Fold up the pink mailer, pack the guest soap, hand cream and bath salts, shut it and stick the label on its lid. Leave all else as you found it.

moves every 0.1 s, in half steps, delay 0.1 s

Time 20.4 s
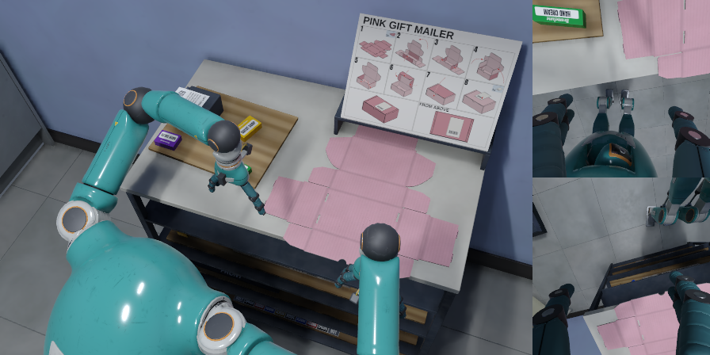C553 R537779373501600501418500557126t500425646i512574647m488574647e524751305 L461780443500600500583500444126t500575645i512426647m488426647e404740488

hold
R500496500 L500496500
R500486500e509502504 L500486500e504496500
R498472499e513498506 L499472497e504488500
R500460500501500498500e512484508 L499460497501500498500e503476497
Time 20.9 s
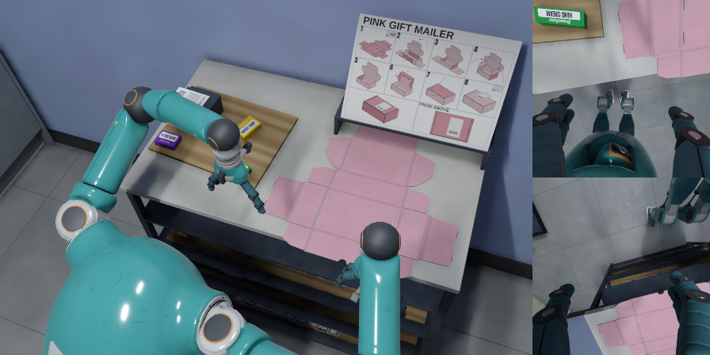C553 R537776372501600501418500557126t500425646i512574647m488574647e525751306 L461777443501600500583500444126t500575645i512426647m488426647e405739487

R501450498e509474509 L500452500e502468495
R498444499e506462507 L500444500e500460491
R498448499500500500500e499456502 L498448499502500501500e498458490
R500456500e498460499 L498456499e497460492
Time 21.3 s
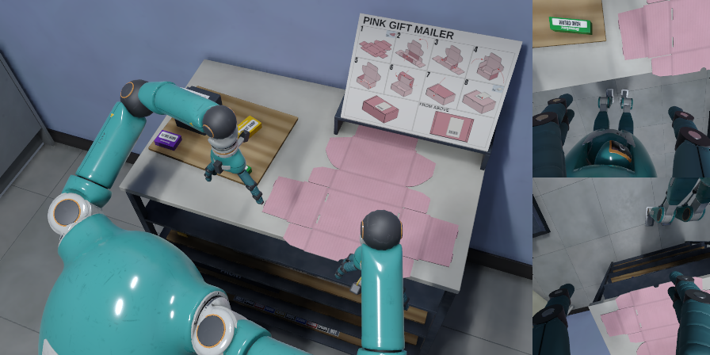C553 R537764372501600502418500557126t500425646i512574647m488574647e526743308 L461765443501600501583500444126t500575645i512426647m488426647e405730486

R500460500501500498500e499462497 L501460498e495460491
R498458499e497460497 L501458498e493458490
R499460497e497460497 L498460499501500498500e491460491
R499460497e499460497 L498460499e489460491
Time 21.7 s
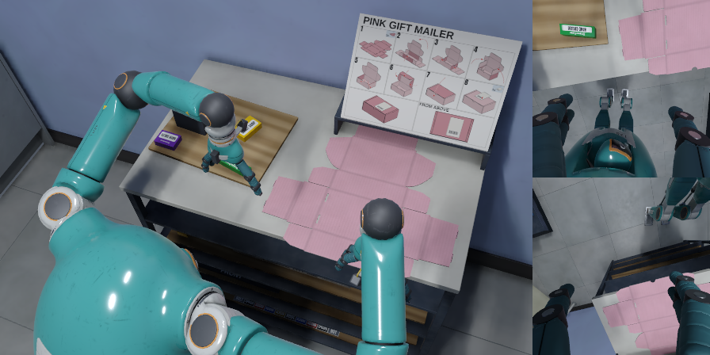C553 R537755372502600502418500557126t500425646i512574647m488574647e526734307 L461756442501600502583500444126t500575645i512426647m488426647e403721484

R498456499e495454496 L500456500e489454486
R500460500e492452494 L500460500e490456484
R500470500500500500500e493458492 L498470499e489464486
R500468500e492454490 L501468498e488462483
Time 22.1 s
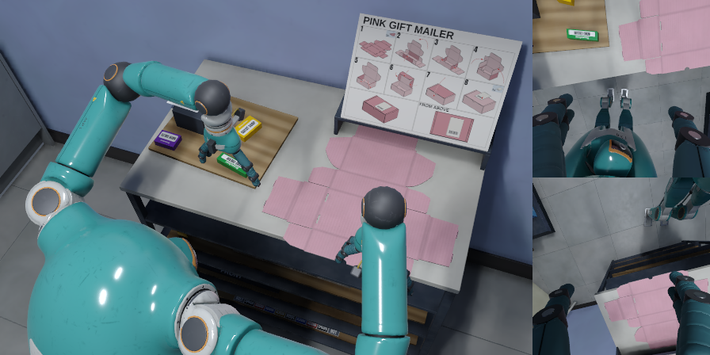C553 R537747372502600502418500557126t500425646i512574647m488574647e524724306 L460747442502600502583500444126t500575645i512426647m488426647e401712481

R500462500e487444490 L503464499e486458478
R500466500e484438491 L502468501e485462475
R502478501e480434491 L500480504499500502500e483470475
R505490504497500501500e481442494 L502492505497500501500e486482478
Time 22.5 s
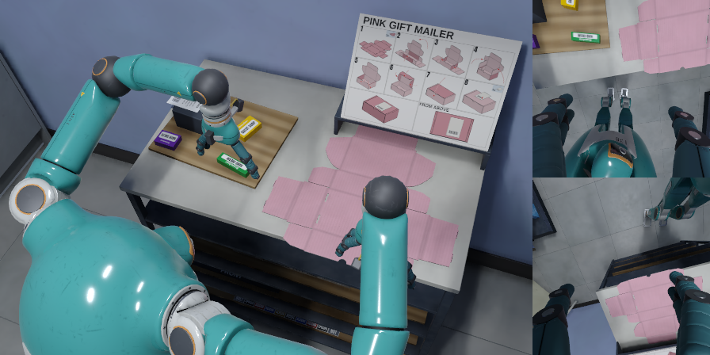C553 R537739372502600502418500557126t500425646i512574647m488574647e521711304 L461740442501600502583500444126t500575645i512426647m488426647e397704475

R505504504497500503500 L504506506497500501500e495502491
hold
hold
hold
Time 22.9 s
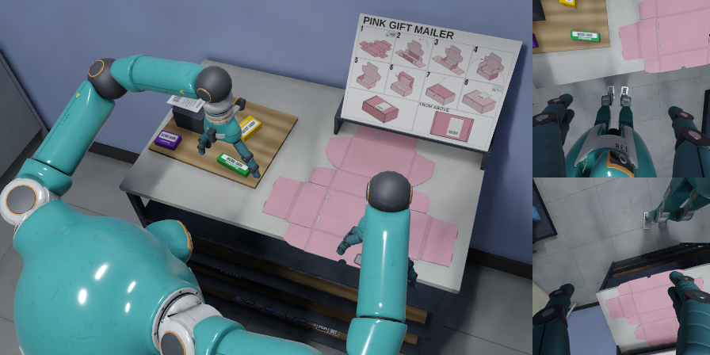C553 R538740373500600500418500557126t500425646i512574647m488574647e520706305 L461742444500600500583500444126t500575645i512426647m488426647e397704474

L497494497500500500500
hold
B500498501
B500495502
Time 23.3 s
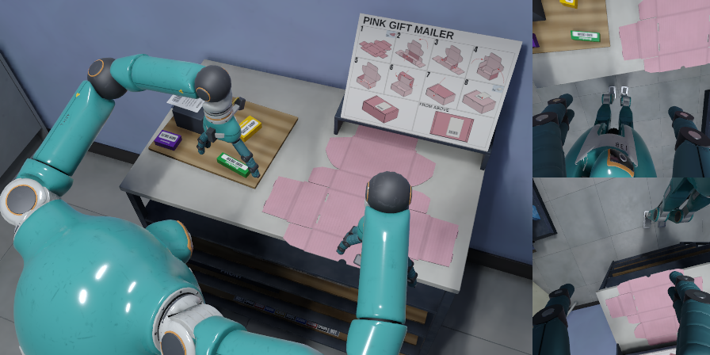C553 R537740373500600501417500556126t500425646i512574647m488574647e520707304 L461741443500600500583500444126t500575645i512426647m488426647e397704474

B500491503
B500488504
B500485505
B500482505
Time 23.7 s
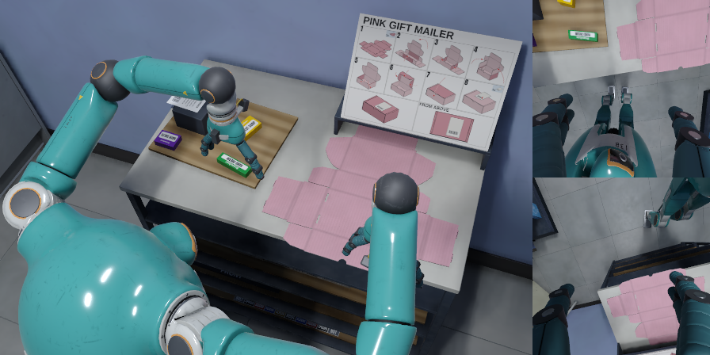C553 R542740371500600501417500555126t500425646i512574647m488574647e525707303 L464741441500600500584500445126t500575645i512426647m488426647e400704471

B499479506
B499476508
B500474509
B500472509
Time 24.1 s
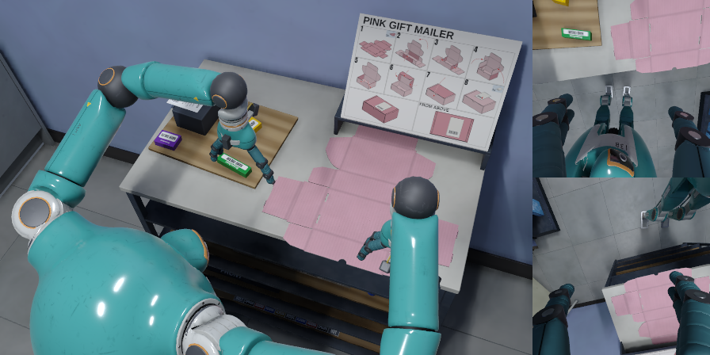C553 R550740368501600501416500554126t500425646i512574647m488574647e535707300 L471741436500600500585500447126t500575645i512426647m488426647e406704465

B500470510
B500467511
B500466511
B500465511
